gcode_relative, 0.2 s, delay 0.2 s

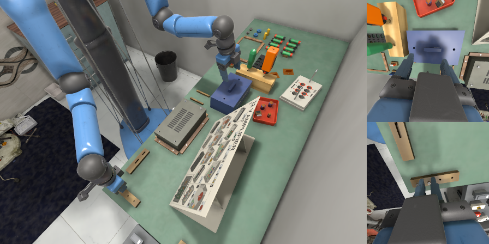R 418 -426 49, -1 1 -100, 100 1 -1, 17. L 523 217 172, 18 15 -97, -17 -97 -18, 71. Base. Camera 785 -396 780, -39 39 -83, 80 59 -9

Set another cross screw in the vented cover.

T1 G91 G1 X-0.2 Y-0.4 Z-3.0
